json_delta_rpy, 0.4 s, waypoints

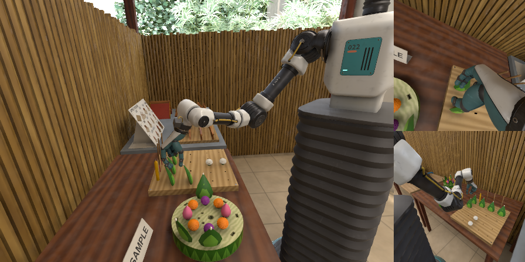R 506 -442 116, -3 26 -96, 57 -79 -23, 28, tips 15 25 124, 24 68 125, 6 68 125, -10 40 66, -21 39 60. Base. Camera 888 131 493, -62 -71 -33, -74 67 -4

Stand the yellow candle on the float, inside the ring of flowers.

{"arm": {"position": {"x": 22.3, "y": -109.6, "z": 13.1}, "rotation": {"roll": -14.1, "pitch": -1.4, "yaw": 14.5}, "thumb": {"thumb_x": 0.3, "thumb_y": 0.8, "thumb_z": 0.0}, "index": {"index_x": 0.0, "index_y": -0.2, "index_z": 0.1}, "middle": {"middle_x": 0.1, "middle_y": -0.2, "middle_z": 0.1}, "ring": {"ring_x": -0.1, "ring_y": 0.1, "ring_z": -0.6}, "little": {"little_x": 0.2, "little_y": -0.2, "little_z": -0.8}}, "base": {"forward": 0.0, "left": 0.1, "turn_left": 0.0}}
